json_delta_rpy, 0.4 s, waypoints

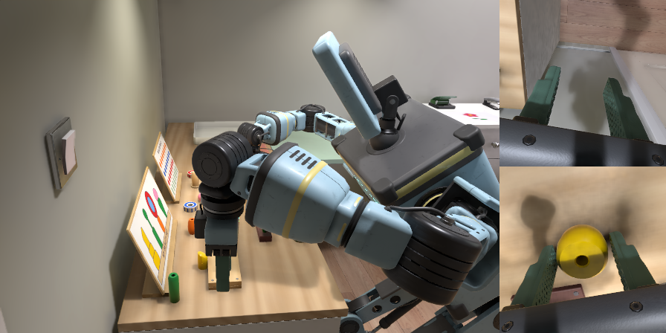R 443 -405 21, 0 -1 -100, -1 100 -1, 53. L 566 333 223, -1 0 -100, 11 99 0, 44. Base. Camera 589 878 647, -10 -92 -39, -99 10 2

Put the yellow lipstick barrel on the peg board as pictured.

{"right": {"position": {"x": 0.1, "y": 0.0, "z": 8.0}, "rotation": {"roll": 0.0, "pitch": -0.1, "yaw": 0.0}, "grip": 0.32}, "left": {"position": {"x": -0.1, "y": 0.1, "z": -0.1}}, "base": {"forward": 0.1, "left": -0.1, "turn_left": 0.0}}
